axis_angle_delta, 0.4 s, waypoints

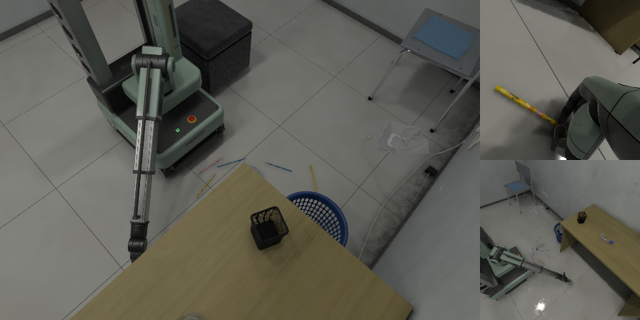R 593 -634 -3, 1 0 -100, 61 -79 0, 0, tips 17 37 106, 19 54 108, 7 44 67, -10 41 60. Camera 1054 -527 1624, -32 37 -87, 72 69 3

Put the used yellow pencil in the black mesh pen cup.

position: 0.0 0.0 2.6; thumb: 0.0 0.2 -0.1; index: 0.0 -0.2 -0.1; middle: 0.0 0.0 0.0; ring: 0.0 0.1 -0.1
